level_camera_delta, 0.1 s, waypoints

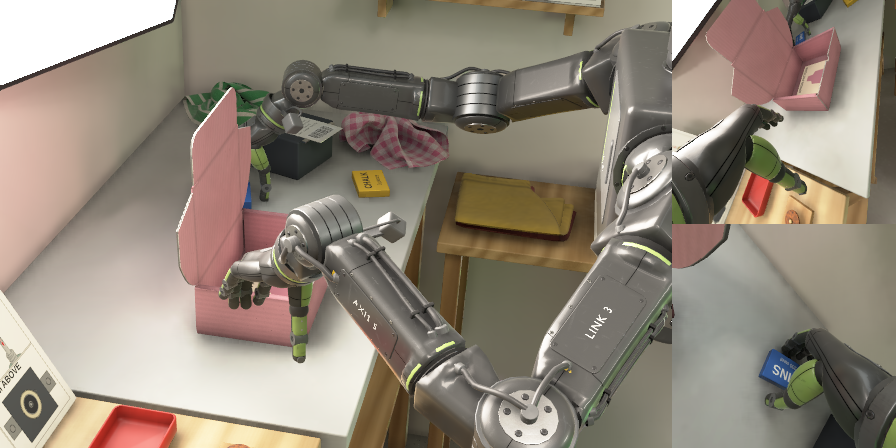R -141 841 1613, -2 100 0, -100 -2 -7, 74, tips 15 2 125, 21 91 126, 4 91 125, -12 92 121, -28 93 108. L -50 734 1072, -8 100 3, 50 7 -86, 96, tips 15 12 123, 21 -106 124, 4 -106 125, -13 -107 122, -28 -104 102. Base. Camera 856, 1 48 87, 100 -3 0

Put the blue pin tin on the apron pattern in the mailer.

R500501501500500500492t500504500i500496500m500495500r500495500l500491502 L500500500500501500500t501500501i500500500m500500500r500500500l500500500 B500500500
